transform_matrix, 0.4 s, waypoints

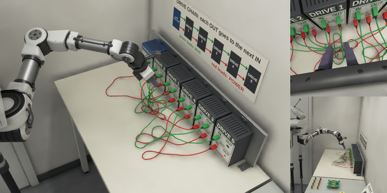R 824 95 189, 51 2 -86, 6 -100 1, 27. Base. Camera 337 -820 1053, 32 66 -68, 90 -43 1
matrix: 0.859 0.055 0.509 0.824 0.052 -0.998 0.020 0.095 0.510 0.009 -0.860 0.189; gripper: 0.027
base: 0.000 0.000 0.000

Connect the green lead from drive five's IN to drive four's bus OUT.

done
